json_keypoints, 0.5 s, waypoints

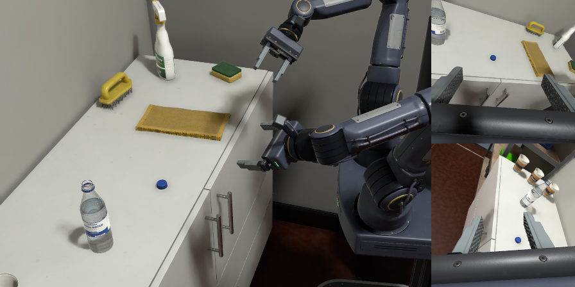R 400 -49 353, 38 82 -44, 82 -7 57, 55. L 400 278 339, 77 -49 -41, -38 -87 32, 110. Camera 271 1409 1192, 16 -79 -60, -99 -16 -5
{"right": {"points": [354.2, -147.0, 405.3, 368.7, -46.4, 331.3, 430.3, -51.8, 374.4]}, "left": {"points": [307.9, 337.0, 388.6, 375.3, 221.8, 360.0, 424.5, 334.4, 317.8]}}

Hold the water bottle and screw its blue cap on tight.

{"right": {"points": [491.9, -82.5, 341.8, 506.1, -22.4, 232.3, 551.2, 11.1, 282.4]}, "left": {"points": [439.2, 368.0, 285.1, 514.2, 259.7, 249.7, 560.5, 378.3, 223.2]}}
